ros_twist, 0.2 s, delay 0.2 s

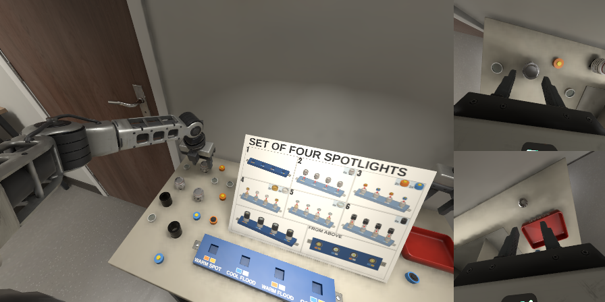R 535 -445 111, 0 0 -100, -26 -97 -1, 44. L 564 244 54, 21 -1 -98, -6 -100 0, 54. Base. Camera 120 23 560, 71 20 -67, 27 -96 0

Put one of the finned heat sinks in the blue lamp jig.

right_twist: {linear: {x: 0.000, y: 0.000, z: 0.000}, angular: {x: 0.00, y: 0.00, z: 0.00}}
right_gripper: {position: 0.044}
left_twist: {linear: {x: 0.002, y: -0.002, z: -0.031}, angular: {x: 0.00, y: 0.00, z: 0.00}}
left_gripper: {position: 0.054}
cmd_vel: {linear: {x: 0.000, y: 0.000}, angular: {z: 0.00}}
